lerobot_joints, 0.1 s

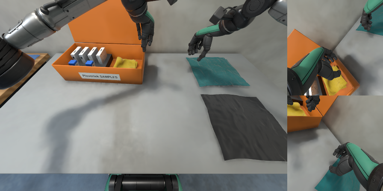R joints 103 61 -75 100 79 -69 19, 610 -238 126, -1 -1 -100, 94 34 -1, 39, tips 15 20 124, 21 74 125, 4 74 125, -13 74 122, -28 76 109. L joints 106 22 -73 86 64 -81 43, 622 -12 165, 1 1 -100, -94 34 0, 39, tips 15 -20 125, 21 -74 125, 4 -74 125, -13 -75 122, -27 -77 109. Torso joints 142. Base. Head 0 38. Camera 197 1 369, 60 0 -80, 0 -100 0
{"right_j1.pos": 103.1, "right_j2.pos": 61.2, "right_j3.pos": -75.2, "right_j4.pos": 99.8, "right_j5.pos": 79.3, "right_j6.pos": -68.5, "right_j7.pos": 19.5, "right_grip.pos": 41, "right_thumb_x.pos": 15.0, "right_thumb_y.pos": 19.8, "right_thumb_z.pos": 124.3, "right_index_x.pos": 21.4, "right_index_y.pos": 74.1, "right_index_z.pos": 125.1, "right_middle_x.pos": 3.5, "right_middle_y.pos": 73.6, "right_middle_z.pos": 125.3, "right_ring_x.pos": -12.7, "right_ring_y.pos": 74.1, "right_ring_z.pos": 122.1, "right_little_x.pos": -27.7, "right_little_y.pos": 76.3, "right_little_z.pos": 109.4, "left_j1.pos": 106.4, "left_j2.pos": 21.8, "left_j3.pos": -73.1, "left_j4.pos": 86.4, "left_j5.pos": 63.8, "left_j6.pos": -80.9, "left_j7.pos": 42.8, "left_grip.pos": 41, "left_thumb_x.pos": 14.6, "left_thumb_y.pos": -19.8, "left_thumb_z.pos": 124.6, "left_index_x.pos": 21.3, "left_index_y.pos": -74.4, "left_index_z.pos": 125.3, "left_middle_x.pos": 3.9, "left_middle_y.pos": -74.0, "left_middle_z.pos": 125.3, "left_ring_x.pos": -12.8, "left_ring_y.pos": -74.8, "left_ring_z.pos": 121.8, "left_little_x.pos": -27.5, "left_little_y.pos": -76.8, "left_little_z.pos": 109.0, "t1.pos": 142.3, "forward.pos": 0.0, "left.pos": 0.0, "turn_left.pos": 0.0, "pan.pos": 0.0, "tilt.pos": 38.1}

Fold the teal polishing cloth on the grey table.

{"right_j1.pos": 103.1, "right_j2.pos": 61.4, "right_j3.pos": -75.2, "right_j4.pos": 99.8, "right_j5.pos": 79.5, "right_j6.pos": -68.4, "right_j7.pos": 19.3, "right_grip.pos": 41, "right_thumb_x.pos": 15.0, "right_thumb_y.pos": 20.1, "right_thumb_z.pos": 124.3, "right_index_x.pos": 21.3, "right_index_y.pos": 74.2, "right_index_z.pos": 125.1, "right_middle_x.pos": 3.6, "right_middle_y.pos": 73.2, "right_middle_z.pos": 125.2, "right_ring_x.pos": -12.7, "right_ring_y.pos": 73.7, "right_ring_z.pos": 122.0, "right_little_x.pos": -27.6, "right_little_y.pos": 76.5, "right_little_z.pos": 109.4, "left_j1.pos": 106.5, "left_j2.pos": 21.6, "left_j3.pos": -73.1, "left_j4.pos": 86.2, "left_j5.pos": 63.7, "left_j6.pos": -81.0, "left_j7.pos": 42.8, "left_grip.pos": 41, "left_thumb_x.pos": 14.8, "left_thumb_y.pos": -20.0, "left_thumb_z.pos": 124.7, "left_index_x.pos": 21.2, "left_index_y.pos": -73.9, "left_index_z.pos": 125.3, "left_middle_x.pos": 3.9, "left_middle_y.pos": -74.1, "left_middle_z.pos": 125.2, "left_ring_x.pos": -12.7, "left_ring_y.pos": -74.4, "left_ring_z.pos": 121.7, "left_little_x.pos": -27.5, "left_little_y.pos": -76.4, "left_little_z.pos": 109.0, "t1.pos": 142.3, "forward.pos": 1.7, "left.pos": -46.7, "turn_left.pos": 0.0, "pan.pos": 0.1, "tilt.pos": 38.1}
